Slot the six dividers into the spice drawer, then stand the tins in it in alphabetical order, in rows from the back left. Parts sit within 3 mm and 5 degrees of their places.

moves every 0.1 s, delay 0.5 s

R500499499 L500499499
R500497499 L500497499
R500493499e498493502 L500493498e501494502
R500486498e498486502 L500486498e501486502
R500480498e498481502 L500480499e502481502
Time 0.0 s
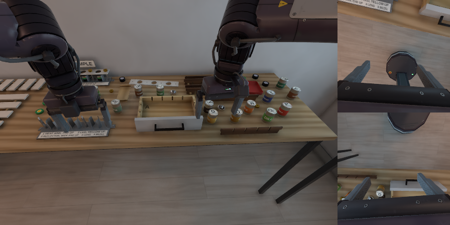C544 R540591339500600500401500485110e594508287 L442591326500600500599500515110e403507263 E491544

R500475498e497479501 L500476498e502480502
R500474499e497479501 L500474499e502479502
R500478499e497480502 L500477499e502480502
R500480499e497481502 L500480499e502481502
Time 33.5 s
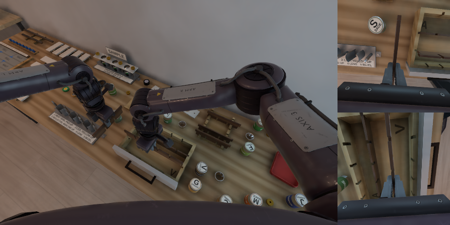C555 R485664316500600499450500413005e551564307 L435651338500600499587500450005e393552286 E500555

R503500499 L503499499
hold
hold
R502499499
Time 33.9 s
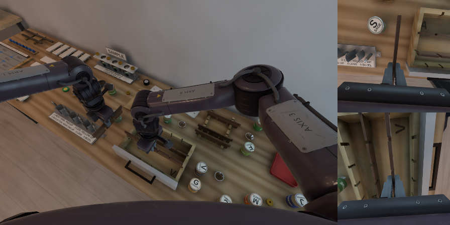C555 R485665316500600500450500413005e551564307 L435651338500600499587500450005e393552286 E500555

hold
hold
R500500498501500502500
R500501498502500504500
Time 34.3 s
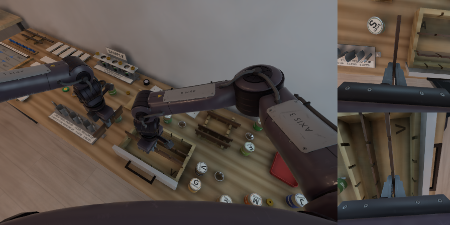C555 R485666316500600500450500413005e551564307 L435651338500600499587500450005e393552286 E500555

R501502498
R501502498501500501500
R502503498
R503503497
R503503498
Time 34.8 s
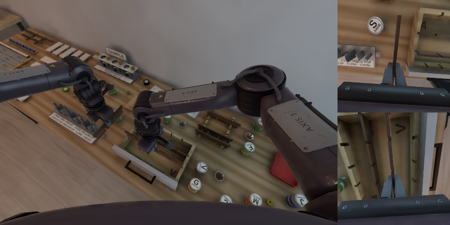C555 R485666316499600500450500413005e552565307 L435651338500600499587500450005e393552286 E500555

R502504498
R500505499
R499504500
R499504501
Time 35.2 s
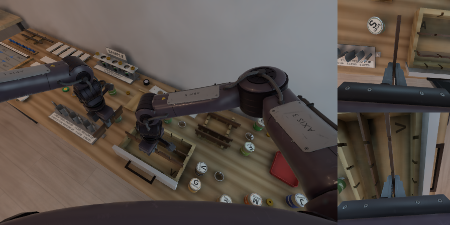C555 R485667315497600502450500413005e554565307 L435651338500600499587500450005e393552286 E500555

R499504500
R500504499
R500504499
R501505499
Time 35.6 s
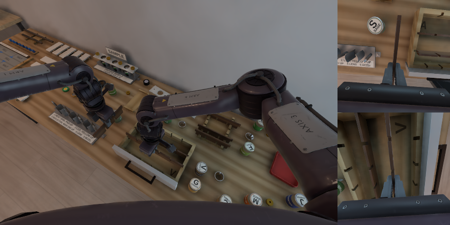C555 R485670315496600502450500413005e554567307 L435651338500600499587500450005e393552286 E500555

R503503498
R505501497
hold
R504502498
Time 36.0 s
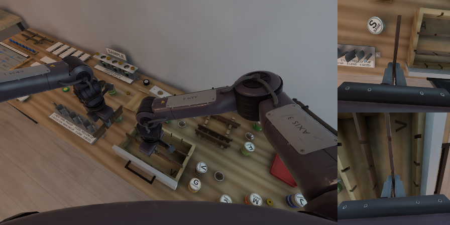C555 R485672316497600502450500413005e553568306 L435651338500600499587500450005e393552286 E500555

R504504498 L502498498
R503505497
R503506498
R503506498500500500500
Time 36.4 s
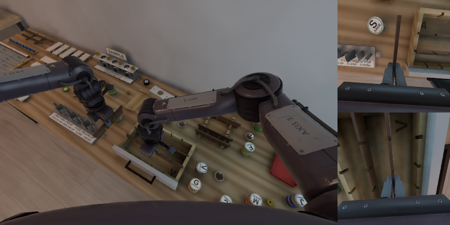C555 R485673315496600502450500413005e553569306 L435651338500600499587500450005e393552286 E500555

R503506498500500499500
R502506498
R502506498499500499500
R502505499499500499500
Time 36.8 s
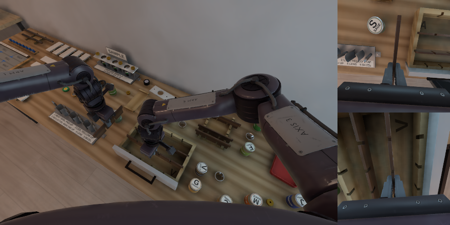C555 R486675315497600502450500413005e553570306 L436651338500600499587500450005e393552286 E500555

R501505499
R501504499500500499500
hold
hold
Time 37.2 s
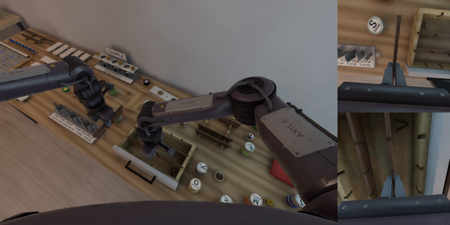C555 R485678315498600501450500413005e551571305 L436651338500600499587500450005e393552286 E500555

hold
R501499499500500500500
hold
hold
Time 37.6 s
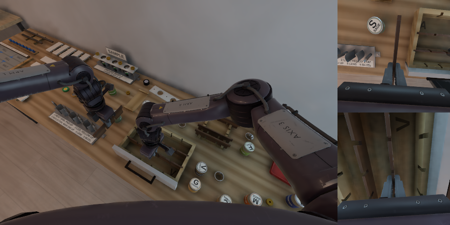C555 R485679316499600501450500413005e549572305 L435651338500600499587500450005e393552287 E500555

hold
R500499499500500500511
hold
R501500499
hold
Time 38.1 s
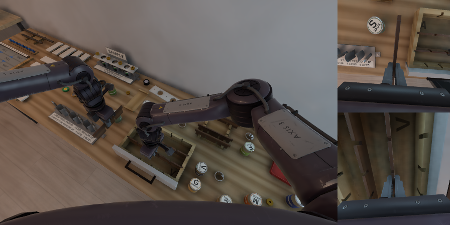C555 R485679315499600501450500413005e550572304 L435651338500600499587500450005e393552286 E500555

hold
hold
hold
hold
R501488499 L505499498
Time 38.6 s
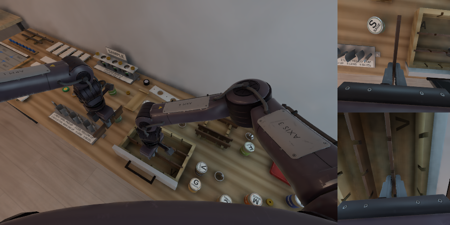C555 R485679315499600501450500413009e549572304 L435651338500600499587500450005e393552286 E500555

R501476499 L510499497
R501464498 L515499495
R505457499499500499503 L518499494
R518462503e518477506 L521499494
R533472507500500500500e530479505 L524499494
R544483509 L527499494
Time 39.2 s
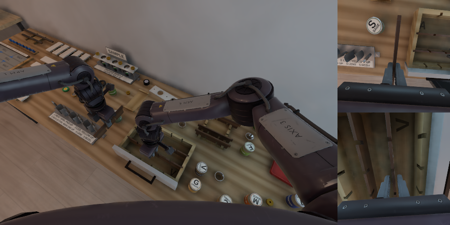C555 R485676315499600501450500413016e550572305 L437651338500600499587500450005e393552286 E500555

R548492511 L528499493
R549497511 L527500492
R549499511 L525500493e515501511
R549500511 L524502494e516502511
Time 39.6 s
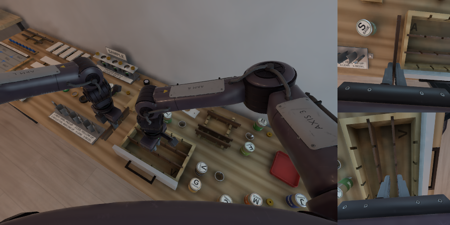C555 R491659317500600500450500413018e556562308 L445651336500600499587500450005e396553289 E500555

R549500511 L522504494e514504509
R549500510 L519506494e513506508
R549499511 L516507496e512505507
R549501511 L511509496
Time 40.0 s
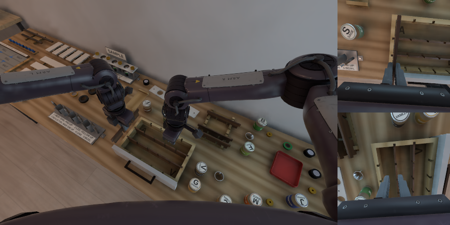C555 R511656322499600500450500413019e575557306 L456651333500600499587500450005e400554293 E500555

R547503510500500499500 L507510497
R542506509 L503509498
R534509508e512499491 L501507499
R523513504 L499504499
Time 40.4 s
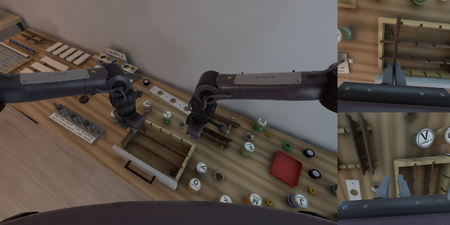C555 R533656327499600500450500413019e592554301 L465654331500600499587500450005e406555297 E500555

R512513502
R505508500
hold
R499499499
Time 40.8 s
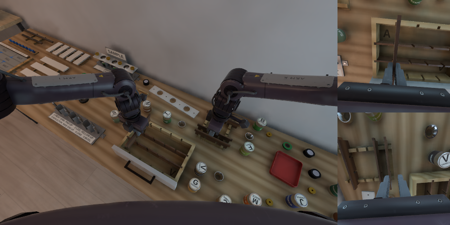C555 R552658332500600500450500413019e603553293 L468658331500600499587500450005e409558299 E500555

hold
hold
hold
R499499499
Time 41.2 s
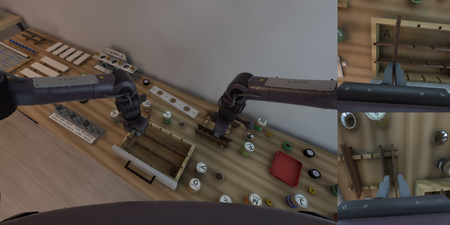C555 R558663333500600500450500413019e605555291 L468659331500600499587500450005e409559298 E500555

R498499499 L499499499
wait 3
R499507498 L500505498501500500500
R499516497 L500510497
R499525498 L500512498
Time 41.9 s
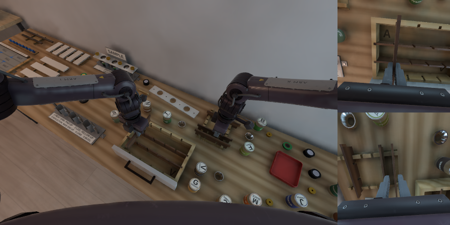C555 R557663333500600500450500413019e605555292 L467659331500600499587500450005e409559298 E500555

R500530499 L500510499
R500527498 L499508499
R500520499 L499506499
R500512499e493504504 L500503499
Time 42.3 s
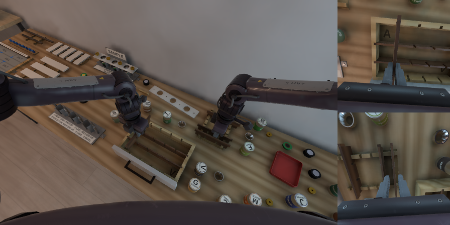C555 R557666333500600500450500413019e605555292 L467661330500600500587500450005e409559299 E500555

R500506498 L500501499
hold
hold
hold
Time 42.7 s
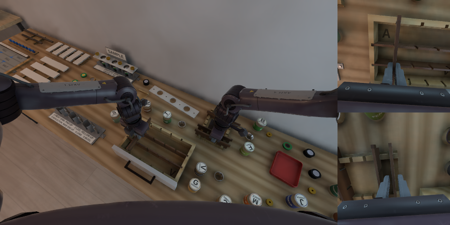C555 R557678332500600500450500413019e602562293 L467665330500600500587500450005e410562298 E500555

R500499499500500500481 L499500499
L499501499
L499502499
R499499499 L500504499
L500505498
L500503499
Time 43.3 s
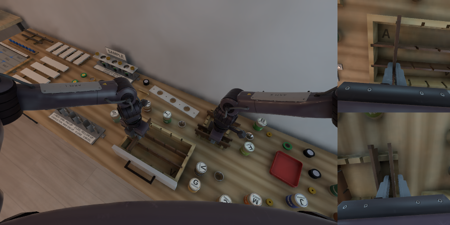C555 R557680333500600500450500413019e600563294 L468666330500600500587500450005e410562298 E500555

L501501500
hold
L498500498
L495500497
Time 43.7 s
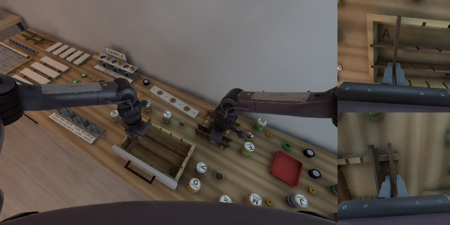C555 R557680333500600500450500413006e600563294 L467667331500600500587500450005e411563298 E500555

L496501498
L499503500
L500504501
L500504501
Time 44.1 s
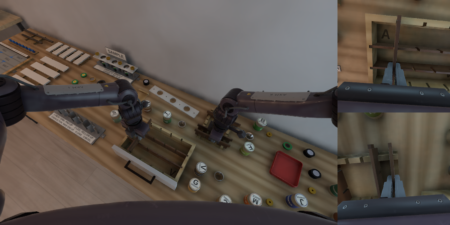C555 R557680333500600500450500413005e600563294 L468668331500600500587500450005e411564299 E500555

L500504499
L500504498
L499505498
L499505498
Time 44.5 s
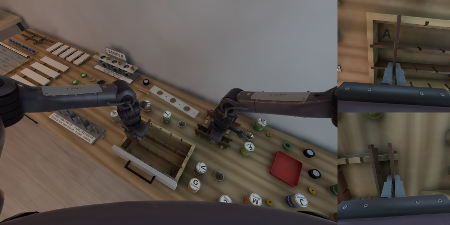C555 R557680333500600500450500413005e600563294 L467669331500600500587500450005e410564298 E500555

L500505499
L501503499
L502501498
L502502497
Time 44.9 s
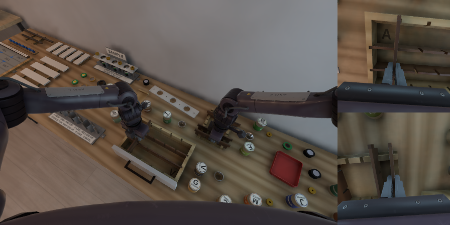C555 R557680333500600500450500413005e600563294 L467671331500600500587500450005e411565298 E500555

L501502496
L501501497501499499500
L502501498
L501501500e507498504
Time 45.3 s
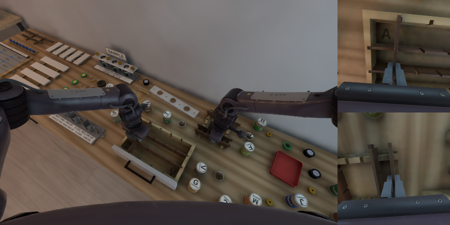C555 R557680333500600500450500413005e600563294 L467673331499600500587500450005e412566299 E500555

L500501501e507498504
L498499501
L497499499
hold
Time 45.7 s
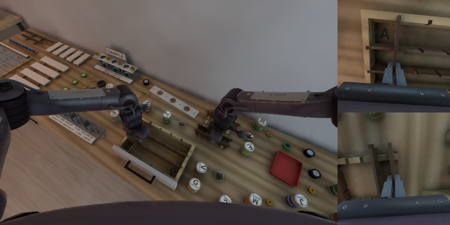C555 R557680333500600500450500413005e600563294 L467674330500600501587501451005e411567298 E500555

L499500498
L500502498
L500504499
L500504499
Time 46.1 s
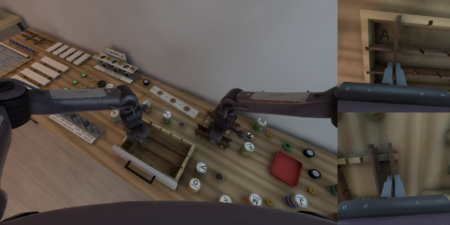C555 R557680333500600500450500413005e600563294 L467674331500600500587500450005e412566299 E500555

L500504499
L500505499
L500505498
L499505498
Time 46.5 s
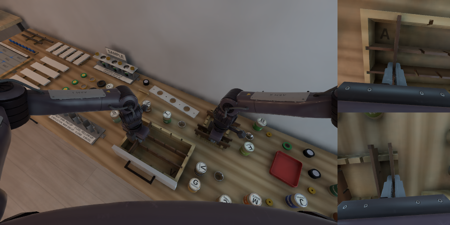C555 R557680333500600500450500413005e600563294 L467675330500600500587500451005e412566299 E500555

L499505499
L500504499
L500502499
hold
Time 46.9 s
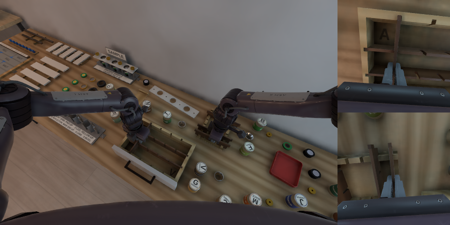C555 R557680333500600500450500413005e600563294 L467677331500600500587500451005e413568299 E500555

hold
L500499499
hold
hold
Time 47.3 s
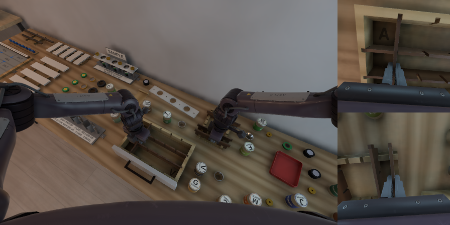C555 R557680333500600500450500413005e600563294 L467679330500600500587500450005e414569299 E500555

hold
L499500499500500500511
hold
hold
hold
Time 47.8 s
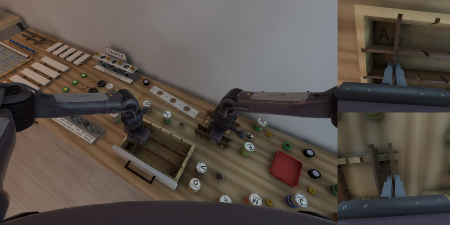C555 R557680333500600500450500413005e600563294 L467679330500600500587500451005e414569299 E500555

L500499499
hold
hold
R500487499 L500495499
R500474499 L500490499
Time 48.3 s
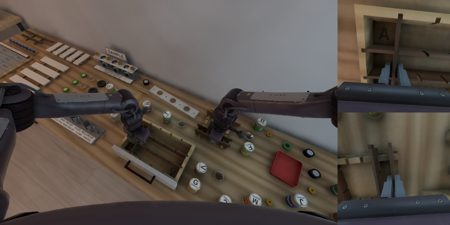C555 R557680333500600500450500413005e600563294 L467679330500600500587500451016e413569299 E500555

R500461499 L500484499
R500454498 L500480498
R496452497500497500500e506476498 L500476498
R492457496500493500500 L499472499
R486471494499488500500 L499471497500501500500
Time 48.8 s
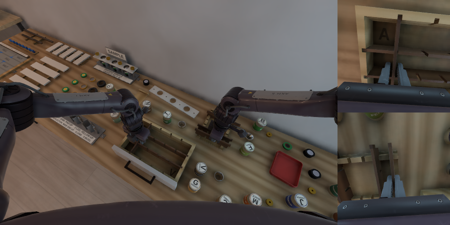C555 R557677333500600500450500413005e601562294 L467678330500600500587500450016e413569298 E500555

R482486492499484500500 L499473494500503500540e495484500
R481495492500482500500 L498480488500506500540
R481498492500482500500 L497487482499509500540
R480499491500483500500 L498492479499510500540
